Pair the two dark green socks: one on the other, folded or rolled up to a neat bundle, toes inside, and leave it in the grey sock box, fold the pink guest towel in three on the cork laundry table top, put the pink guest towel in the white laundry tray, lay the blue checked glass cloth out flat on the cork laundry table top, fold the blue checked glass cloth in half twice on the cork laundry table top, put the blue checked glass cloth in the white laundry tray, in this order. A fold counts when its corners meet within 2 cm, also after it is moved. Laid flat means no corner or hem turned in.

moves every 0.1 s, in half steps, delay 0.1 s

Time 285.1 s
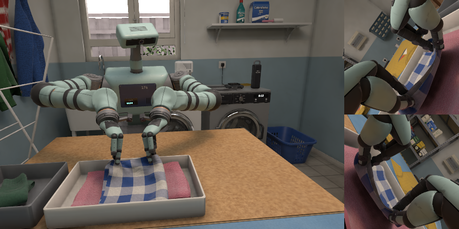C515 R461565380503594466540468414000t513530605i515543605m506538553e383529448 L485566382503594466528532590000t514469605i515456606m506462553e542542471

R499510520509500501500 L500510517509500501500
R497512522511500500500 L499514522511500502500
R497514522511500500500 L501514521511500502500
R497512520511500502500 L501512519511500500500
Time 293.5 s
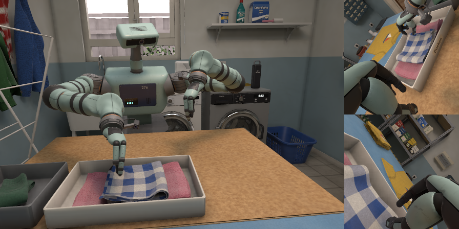C515 R466565369503592461532462413013t513521605i513557605m506536562e393531446 L515547422499600500535500593014t513479604i512442605m506464562e573528493

R508482546 Le497496497
R504490528
hold
R499498503
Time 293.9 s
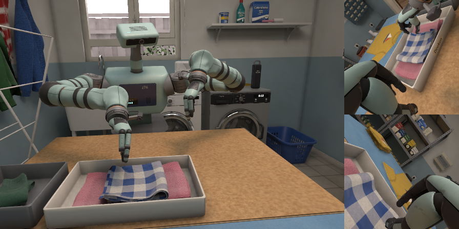C515 R468562377503592461532462413013t513521605i513557605m506536562e390528447 L515547422499600500535500593014t513479604i512442605m506464562e573527493

hold
hold
hold
R493498492506500500500
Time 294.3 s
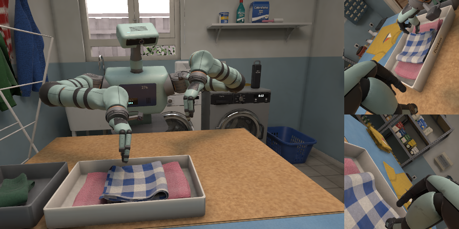C515 R468562377503592461532462413013t513521605i513557605m506536562e391528447 L515547422499600500535500593014t513479604i512442605m506464562e573527493

R485502478515502499500
R480504467519504499500
R477506459522504501500
R474506458524504502500
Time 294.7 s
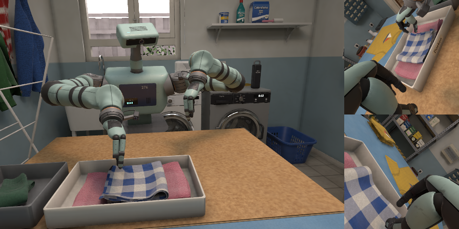C515 R464563371502596472530473409013t513521605i513557605m506536562e393527446 L515547422500600500535500594014t513479604i512442605m506464562e573527493

R475508460523504500500
R480516467516504498500
R485526476508502499500
R488528485
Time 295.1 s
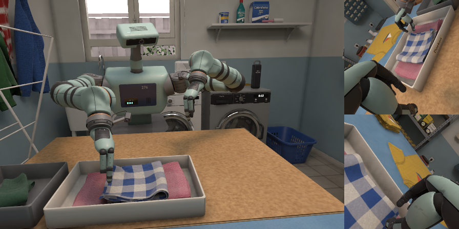C515 R460567363502599487528487405013t513521605i513557605m506536562e401528446 L515547422500600500535500594014t513479604i512442605m506464562e573527493

R494524494
R497520499
R498516501
R498514501
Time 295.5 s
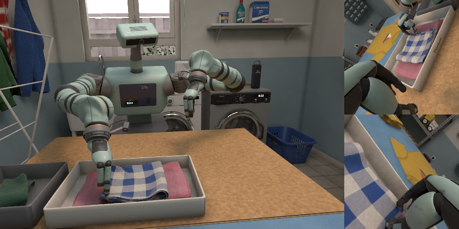C515 R459573361502599488528488405013t513521605i513557605m506536562e404531446 L515547422499600500535500593014t513479604i512442605m506464562e573527493

R496512501
R497506503
hold
hold
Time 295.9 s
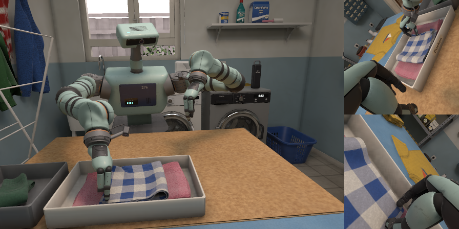C515 R459576360502599488528488405013t513521605i513557605m506536562e405533446 L515547422499600500535500593014t513479604i512442605m506464562e573527493

hold
hold
R498496505
R498496507
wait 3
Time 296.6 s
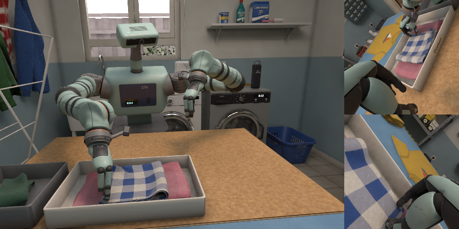C515 R459576360502599488528488405013t513521605i513557605m506536562e404533446 L515547422499600500535500593014t513479604i512442605m506464562e573527493

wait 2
R498494505
R498492505t500500499
R497488503
R497486503t499500500
R498484505t500500501
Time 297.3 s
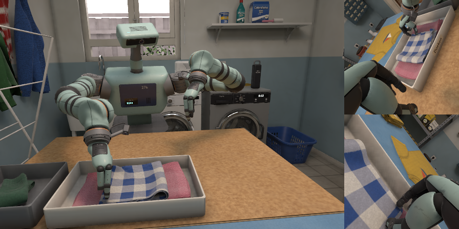C515 R459574360502599488528488405013t513521604i513557605m506536562e404533446 L515547422499600500535500593014t513479604i512442605m506464562e573527493

R498480507
R499474509
R500468513
R503462526
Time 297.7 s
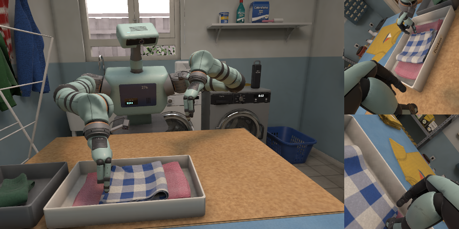C515 R459570361502599487528487405013t513521605i513557605m506536562e403531446 L515547422499600500535500593014t513479604i512442605m506464562e573527493

R509458542
R514462557e474474499
R518468566
R519478565
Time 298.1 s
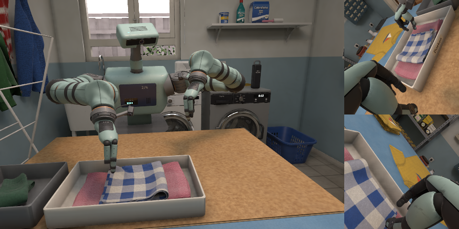C515 R462563371502599487528487405013t513521605i513557605m506536562e397526446 L515547422499600500535500593014t513479604i512442605m506464562e573527493

R518484555
R510492533503500501500
hold
hold
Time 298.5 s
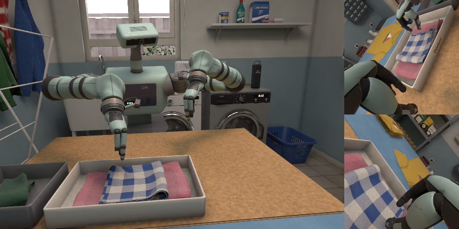C515 R465560380501599487528488405013t513521605i513557605m506536562e393523446 L515547422499600500535500593014t513479604i512442605m506464562e573527493

R497498503
hold
hold
R499496503
hold
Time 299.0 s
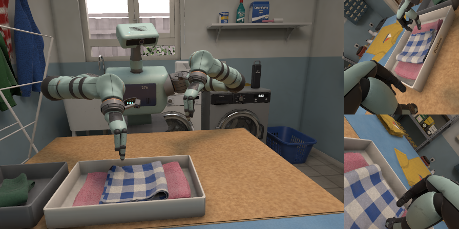C515 R465560380501599488528488405013t513521605i513557605m506536562e393523446 L515547422499600500535500593014t513479604i512442605m506464562e573527493

R500496500
hold
hold
hold
R494486519502502499500t500495499i500506500
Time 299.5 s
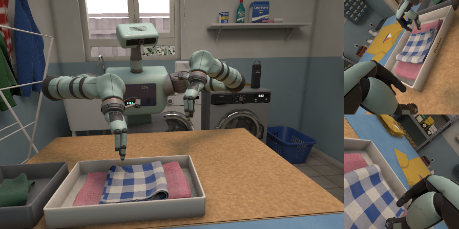C515 R465560380501599488528488405013t513521605i513557605m506536562e394523446 L515547422499600500535500593014t513479604i512442605m506464562e573527493

R491472539504502501500t500489499i500511500
R485460559506504500500t500488500i500512500
R482454574508504499500t500491500
R482458585509504501500
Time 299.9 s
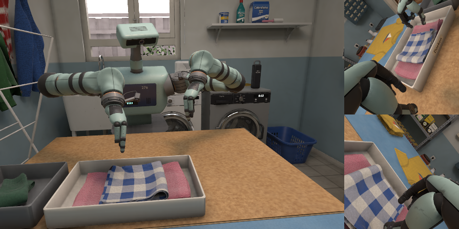C515 R464555387501600490526490404026t513513604i513566605m506536562e389519447 L515547422499600500535500593014t513479604i512442605m506464562e573527493

R480464592509504501500
R480474592509502501500
R483482589509500501500
R485488571507500502500
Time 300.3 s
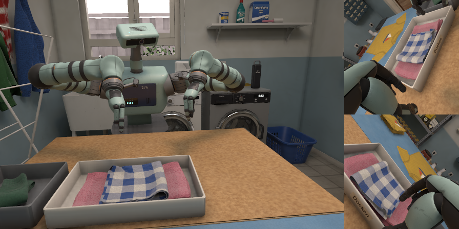C515 R460548406501600496524496403032t513508604i513570605m506536562e381512450 L515547422499600500535500593014t513479604i512442605m506464562e573527493

R489492551507500502500
R493494528
R497496510
hold
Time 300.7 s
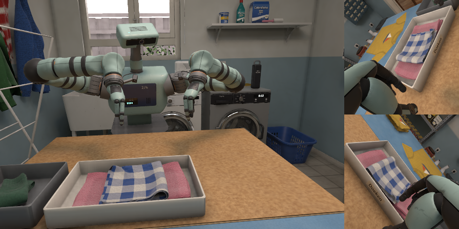C515 R458547418500600499524499403032t513508604i513570605m506536562e377508452 L515547422499600500535500593014t513479604i512442605m506464562e573527493

hold
R499496503
hold
hold
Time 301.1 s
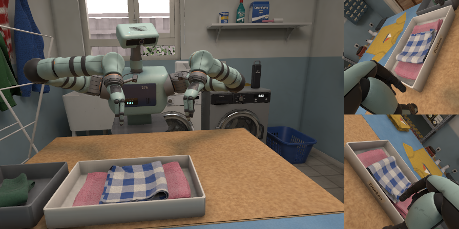C515 R458547418500600500524500403032t513508604i513570605m506536562e377508452 L515547422499600500535500593014t513479604i512442605m506464562e573527493

hold
hold
hold
hold
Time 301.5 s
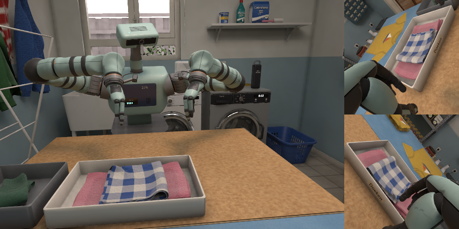C515 R458547418500600500524500403032t513508604i513570605m506536562e377508452 L515547422499600500535500593014t513479604i512442605m506464562e573527493

hold
hold
hold
hold
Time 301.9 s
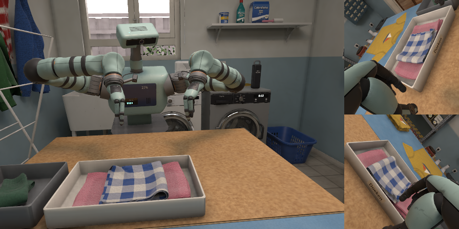C515 R458547418500600500524500403032t513508604i513570605m506536562e377508452 L515547422499600500535500593014t513479604i512442605m506464562e573527493

done
